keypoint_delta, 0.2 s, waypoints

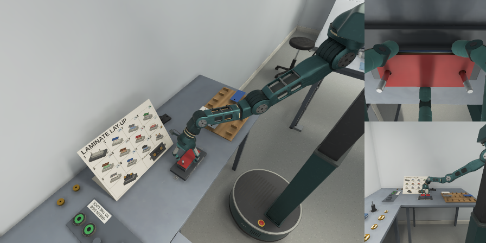R 16 885 611, 2 100 -3, 92 -1 39, 79, tips 0 -47 152, 41 23 153, -43 25 153. Base. Camera 934, -1 72 69, 100 1 0

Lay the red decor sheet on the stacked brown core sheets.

R500490502495500499503500502t500498500i502501499m498501500 B500500500
